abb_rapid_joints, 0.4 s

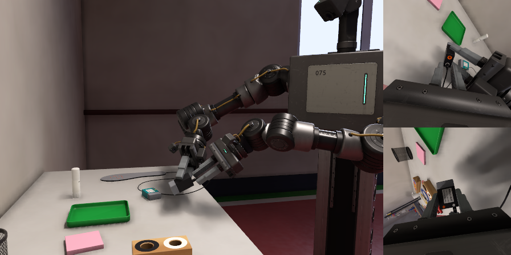R joints 34 53 -34 114 -51 -42 1, 596 -318 91, 74 20 -64, -62 -16 -77, 41. L joints 56 -14 -66 70 -33 -46 -78, 565 -282 101, 48 -64 -60, -40 -77 50, 20. Torso joints 671. Camera 1289 218 345, -80 -58 -11, -59 81 1
T_ROB_R: MoveAbsJ [33.7,52.8,-33.8,114.5,-51.3,-41.5,1.4], vmax, fine, tool0;
T_ROB_R: g_MoveTo 41.0;
T_ROB_L: MoveAbsJ [55.5,-14.4,-66.2,69.9,-32.6,-45.6,-77.6], vmax, fine, tool0;
T_ROB_L: g_MoveTo 19.8;
Set_torso [671.0];

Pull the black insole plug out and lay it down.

T_ROB_R: g_MoveTo 31.1;
T_ROB_L: MoveAbsJ [55.9,-15.3,-66.8,67.2,-31.2,-43.9,-78.5], vmax, fine, tool0;
